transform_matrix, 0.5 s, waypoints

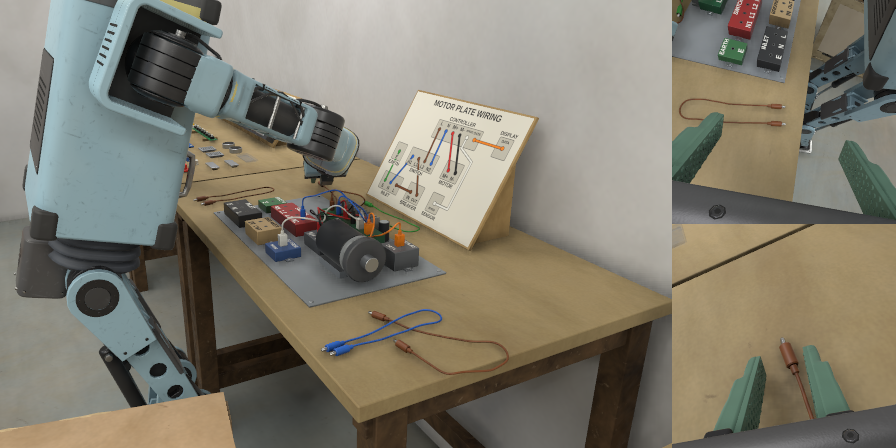R 533 228 30, 25 79 -56, 95 -30 0, 33. L 212 380 251, 0 -70 -71, -100 -1 1, 99. Base. Camera -190 -1262 518, 43 83 -35, 89 -46 0
right matrix: 0.168 0.954 0.250 0.533 0.535 -0.301 0.790 0.228 0.828 0.001 -0.561 0.030; gripper: 0.033
left matrix: 0.012 -1.000 0.001 0.212 -0.712 -0.009 -0.702 0.380 0.702 0.007 -0.712 0.251; gripper: 0.099
base: 0.000 0.000 0.000

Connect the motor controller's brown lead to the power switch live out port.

right matrix: 0.273 0.880 0.388 0.542 0.510 -0.474 0.718 0.243 0.816 0.001 -0.578 0.018; gripper: 0.026
